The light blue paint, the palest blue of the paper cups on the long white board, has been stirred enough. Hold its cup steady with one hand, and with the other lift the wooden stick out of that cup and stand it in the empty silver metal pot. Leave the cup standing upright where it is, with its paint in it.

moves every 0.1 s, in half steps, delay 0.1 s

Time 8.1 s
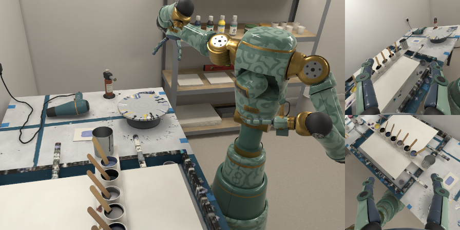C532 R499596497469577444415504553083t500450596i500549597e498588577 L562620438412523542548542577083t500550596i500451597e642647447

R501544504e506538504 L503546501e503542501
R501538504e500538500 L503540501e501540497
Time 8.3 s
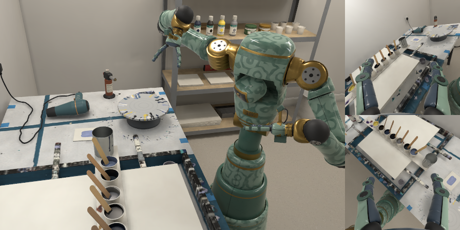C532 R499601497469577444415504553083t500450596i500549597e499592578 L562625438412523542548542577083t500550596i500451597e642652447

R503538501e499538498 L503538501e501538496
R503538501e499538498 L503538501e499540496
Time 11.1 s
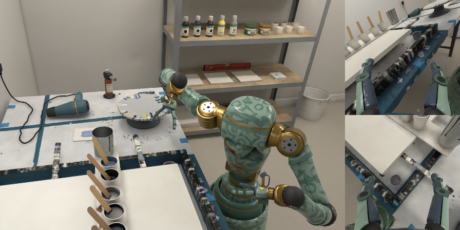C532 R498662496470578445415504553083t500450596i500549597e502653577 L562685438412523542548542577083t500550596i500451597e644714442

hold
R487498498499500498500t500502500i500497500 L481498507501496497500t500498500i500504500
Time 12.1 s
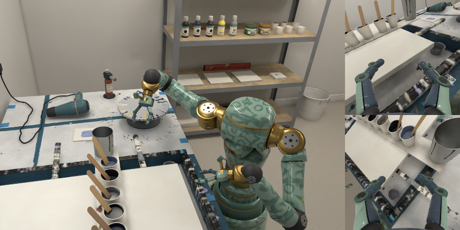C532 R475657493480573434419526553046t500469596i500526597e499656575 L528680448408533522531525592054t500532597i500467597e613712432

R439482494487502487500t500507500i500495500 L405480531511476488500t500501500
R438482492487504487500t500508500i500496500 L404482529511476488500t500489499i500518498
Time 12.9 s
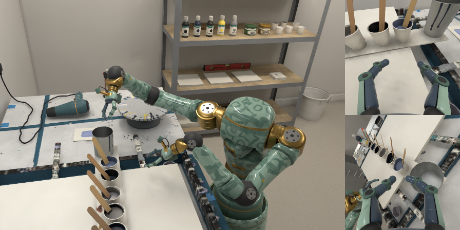C532 R446651487491561421430552548009t500487595i500507594e485665558 L483675459414551497500506600047t500530597i500472597e570692441

R469514466490502491500 L420510508509482490500e452430540
R486514471491502493500 L440512504506484492500e464440538
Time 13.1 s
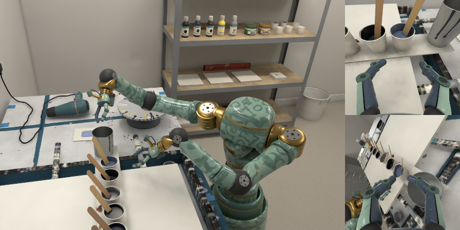C532 R441653483493558419432557546019t500484596i500514596e482667551 L473676460416554492493502600051t500531597i500470597e564683444

R497514478494502494500 L462512500504488494500e478450527
R502508489 L482506498e488470515
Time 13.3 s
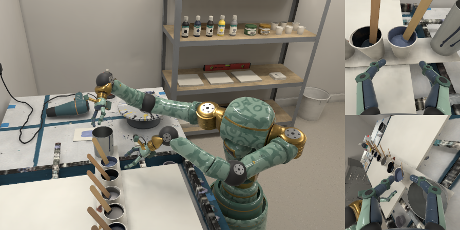C532 R440654480495556417434560545023t500483596i500516596e481669548 L467678460419557489487501599051t500531597i500469597e560676448

Le494490506
hold
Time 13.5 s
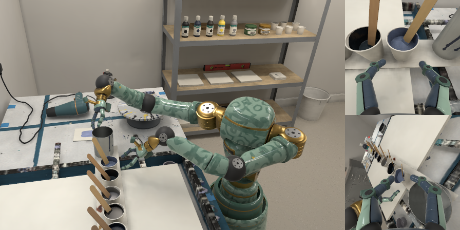C532 R440655479495555417435561545023t500483596i500517596e481669548 L465679460419558488486500599051t500531597i500469597e559672450

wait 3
R505496502 L507498502
hold
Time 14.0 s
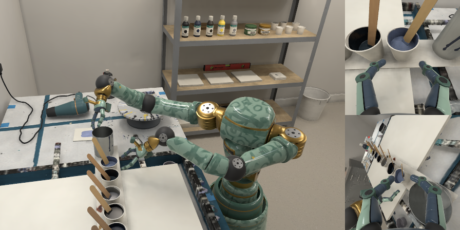C532 R440655479495555417435561545023t500483596i500517596e481669548 L465679460419558488486500599051t500531597i500469597e559672450

R504496501
L504498501
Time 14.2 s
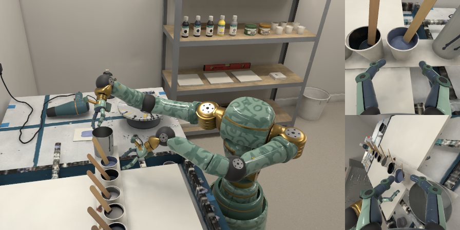C532 R440655479495555417435561545023t500483596i500517596e481669548 L466679460419557488486500599051t500531597i500469597e559673449

R504498501
L503498501
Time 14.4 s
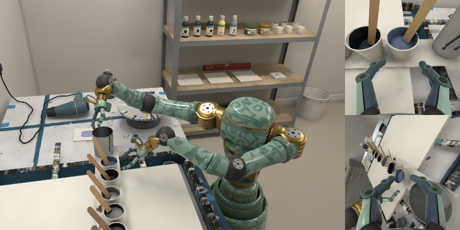C532 R440655479495555417435561545023t500483596i500517596e481669548 L466679460419557488486500599051t500531597i500469597e559673449

R506506492 L496502499499498509500e498498501
R505514479 L486508496498498518500e501498497
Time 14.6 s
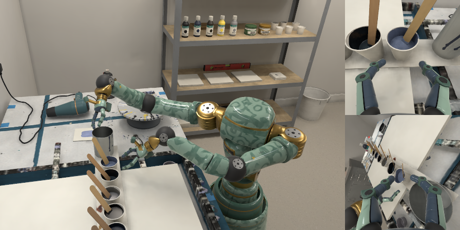C532 R440655479495555417435561545023t500483596i500517596e481669548 L465679460418557488486500599051t500531597i500469597e559673449

R505518473501502497500 L479512495497498522500e501502502
R505520471503502497500 L475514496496498527500e496510508
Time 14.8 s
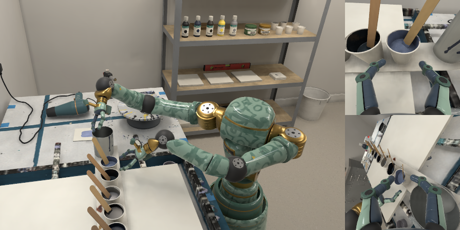C532 R440657476495555417435561545023t500483596i500517596e481670547 L463680459415550487485500599051t500531597i500469597e560672449

R505522473504502499500 L476514498496498527500e495512510
R506520475502502499500 L480512496495498523500e495504510
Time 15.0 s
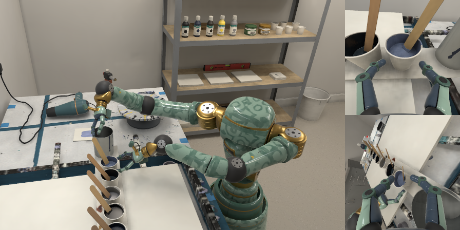C532 R441660473495557418436561547023t500483596i500517596e480670546 L460682459410541485484500599051t500531597i500469597e559673449

R506514481 L487508500496498518500e494486508
R504510486499502498500 L494506500498500513500e495470504
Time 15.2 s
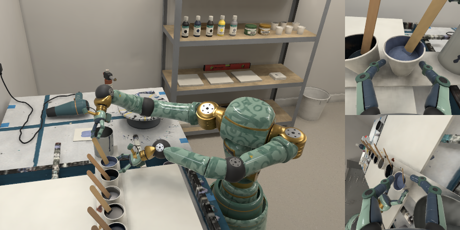C532 R441662470494557418437561547023t500483596i500517596e480672544 L457683459407534484483500599051t500531597i500469597e559674450

L499502498
R504500499500500500500
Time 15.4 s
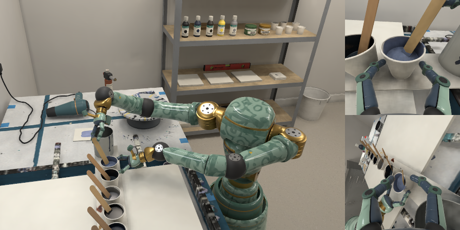C532 R441663469494557418438562548023t500483596i500517596e480672544 L456684458406530484483500599051t500531597i500469597e559670450

hold
L504498501
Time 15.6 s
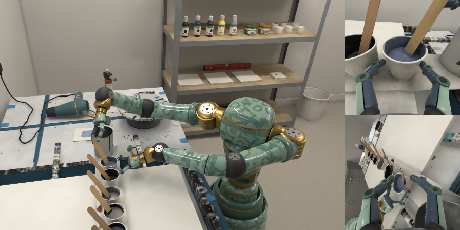C532 R441663469494557418438562548023t500483596i500517596e480672543 L456683458406530484483500599051t500531597i500469597e559670450

Rt500505500i500496500 Lt500495500i500505500
Lt500498500i500503500
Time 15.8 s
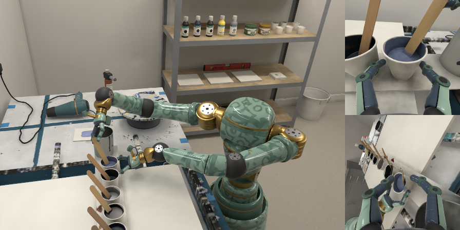C532 R441663469494557418438562548023t500483596i500517596e480672543 L456683458406530484483500599051t500531597i500469597e559670450

Rt500505500i500496500 Lt500496500i500505500
Rt500505500i500496500 Li500504500
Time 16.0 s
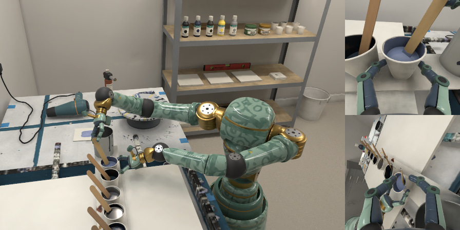C532 R441663469494557418438562548016t500487596i500514596e480672543 L456683458406530484483500599047t500529597i500471597e559670450

Rt500505500i500496500
Rt500505500i500496500 Lt500497500i500504500
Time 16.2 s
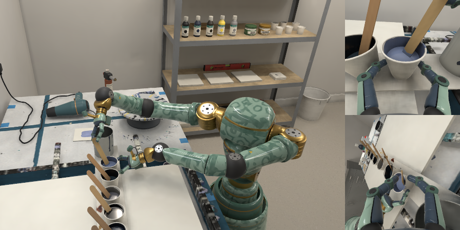C532 R441663469494557418438562548011t500490596i500512596e480672543 L456683458406530484483500599046t500529597i500472597e559670450

Rt500505500i500496500 Lt500496500
Rt500505500i500496500 Li500504500
